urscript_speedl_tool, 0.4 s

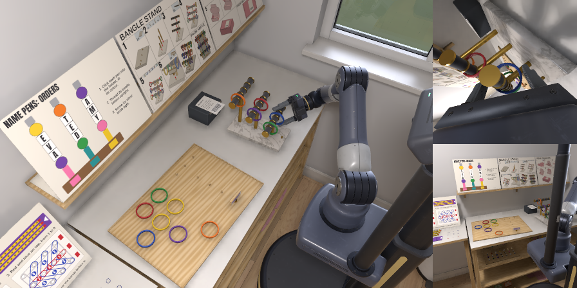R 273 1186 1136, -91 30 -29, 37 91 -20, 76. Base. Camera 2078, 0 77 64, 100 0 0

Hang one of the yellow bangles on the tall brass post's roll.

speedl(in_tool([-0.003, 0.000, -0.012, 0.01, -0.01, -0.01]), a=5)
rq_move(79)
set_base([0.000, 0.000, 0.000])
